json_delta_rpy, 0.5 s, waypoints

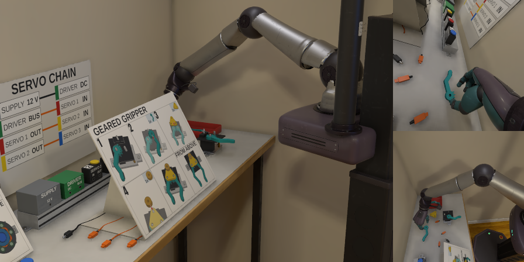R 686 150 59, 0 -1 -100, 14 99 -1, 21, tips 16 22 124, 15 72 125, 6 43 74, -10 40 66, -21 39 59. Base. Camera -795 1275 650, 72 -63 -30, -66 -75 -1

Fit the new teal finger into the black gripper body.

{"arm": {"position": {"x": -0.9, "y": 2.5, "z": -46.9}, "rotation": {"roll": 0.3, "pitch": -0.3, "yaw": 0.0}, "thumb": {"thumb_x": 0.0, "thumb_y": -0.2, "thumb_z": 0.0}, "index": {"index_x": -0.1, "index_y": -1.0, "index_z": -0.1}, "middle": {"middle_x": -0.1, "middle_y": 0.1, "middle_z": 0.3}, "ring": {"ring_x": 0.0, "ring_y": 0.0, "ring_z": 0.1}, "little": {"little_x": 0.1, "little_y": 0.1, "little_z": 0.0}}, "base": {"forward": 0.0, "left": 0.1, "turn_left": 0.0}}
